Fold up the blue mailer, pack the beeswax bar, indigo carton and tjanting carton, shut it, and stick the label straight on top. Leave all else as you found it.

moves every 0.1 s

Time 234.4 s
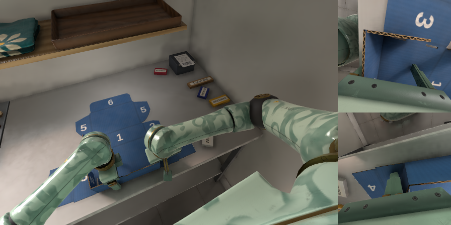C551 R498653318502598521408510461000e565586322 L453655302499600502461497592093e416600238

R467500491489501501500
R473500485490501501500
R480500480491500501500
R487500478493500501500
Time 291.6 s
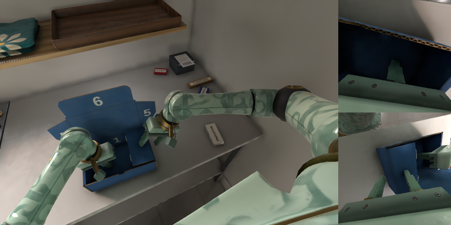C551 R483638325450586487420449469053e580579323 L446655310512599510407515465000e420603235

R495509501515504487500
R499509504517504488495
R501510505517504489500
R501513505517504490495
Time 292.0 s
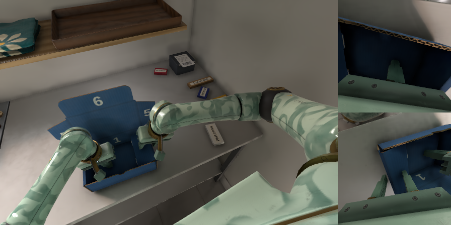C551 R482642325467594512410472466042e571582324 L446655310512599511407515465000e420603235

R501515504517503491500
R502517505518503491495
R502515504518502491500
R501512504518501492500
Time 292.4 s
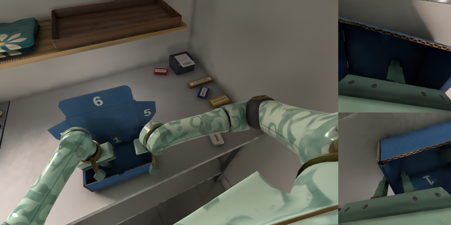C551 R482648326479591537407493465033e564588321 L446655310512599510407515465000e421603235

R500507504516501497500
R500504504513500502500
R502501504508500503500
R504501503503500501489
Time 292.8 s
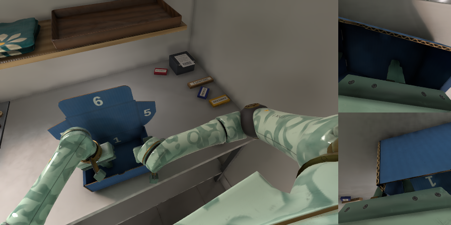C551 R482649327480583553406500465033e562591318 L446655310512599510407515465000e421603235

R505501502
R506501503
R505501503500500499477
hold
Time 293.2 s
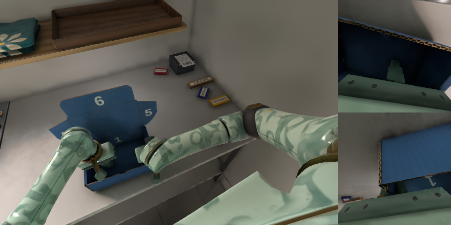C551 R484649328480582553406500465010e563591318 L447655310512599511407515465000e421603235

R502500502
hold
hold
L498510499
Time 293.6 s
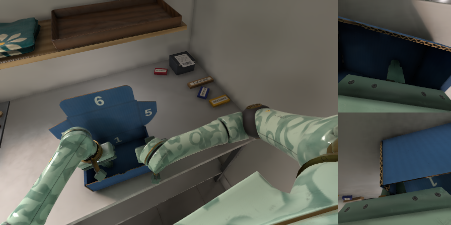C551 R484649328480582554406501465009e563591317 L447655310512599511408515465000e421603235

hold
R501500502
hold
hold
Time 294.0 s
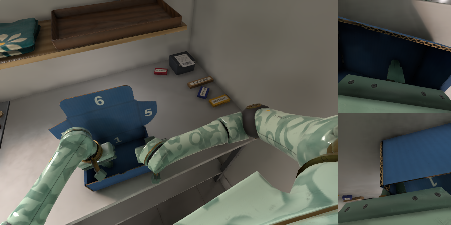C551 R484650328481582554406501465009e563591317 L447655310512599511408515465000e421603235

hold
R501502502500500501506
R500504501
R500506501
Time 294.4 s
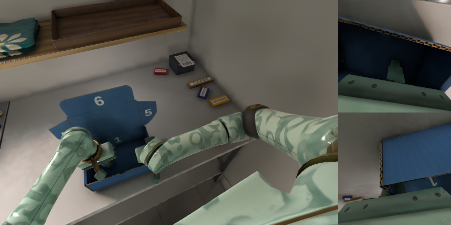C551 R484650328480582554406500465009e563592317 L447655311512599511408515465000e421603235

R500508501
R500510501
R500511501499499500506
R500512501
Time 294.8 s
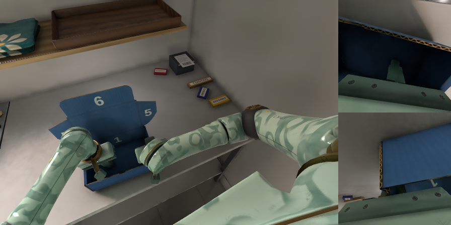C551 R483650328480581555406500465009e562592317 L446655311512599511408515465000e420603235

R500512501
hold
hold
hold
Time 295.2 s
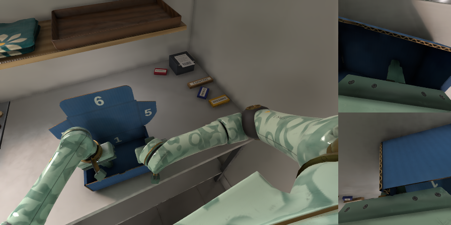C551 R483650328481582554406501465009e562592317 L446655311512599511408515465000e420603236

hold
hold
hold
hold
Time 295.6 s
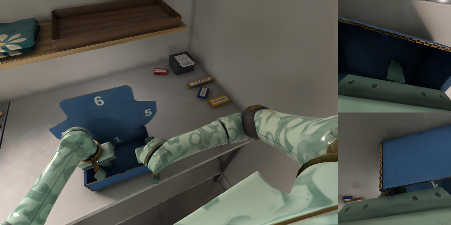C551 R483651328481582554406501466009e562592317 L446655311512599511407515465000e420603236

hold
hold
hold
R501511502501499497508e496500500
